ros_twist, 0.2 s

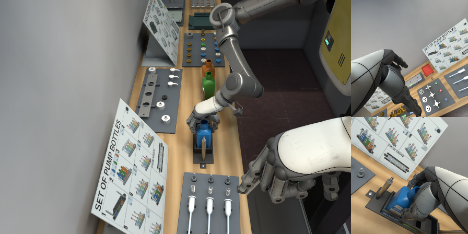R 506 25 955, 0 -1 -100, 100 -2 0, 48, tips 13 18 134, 26 83 135, 7 83 135, -11 46 60. L 414 538 1389, 0 0 -100, -100 0 0, 74, tips 9 10 133, 16 -112 134, 6 -47 80, -11 -44 72. Base. Camera 550 769 1760, 6 -71 -70, -100 -4 -4

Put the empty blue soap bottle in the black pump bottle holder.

right_twist: {linear: {x: 0.000, y: 0.000, z: 0.000}, angular: {x: 0.00, y: 0.00, z: 0.00}}
right_gripper: {position: 0.049}
right_thumb: {thumb_x: 0.005, thumb_y: -0.045, thumb_z: 0.005}
right_index: {index_x: 0.001, index_y: 0.025, index_z: 0.000}
right_middle: {middle_x: 0.002, middle_y: 0.026, middle_z: 0.005}
right_ring: {ring_x: 0.000, ring_y: 0.000, ring_z: 0.000}
left_twist: {linear: {x: 0.000, y: 0.000, z: 0.000}, angular: {x: 0.00, y: 0.00, z: 0.00}}
left_gripper: {position: 0.074}
left_thumb: {thumb_x: 0.000, thumb_y: 0.000, thumb_z: 0.000}
left_index: {index_x: 0.000, index_y: 0.000, index_z: 0.000}
left_middle: {middle_x: 0.000, middle_y: 0.000, middle_z: 0.000}
left_ring: {ring_x: 0.000, ring_y: 0.000, ring_z: 0.000}
cmd_vel: {linear: {x: 0.000, y: 0.000}, angular: {z: 0.00}}
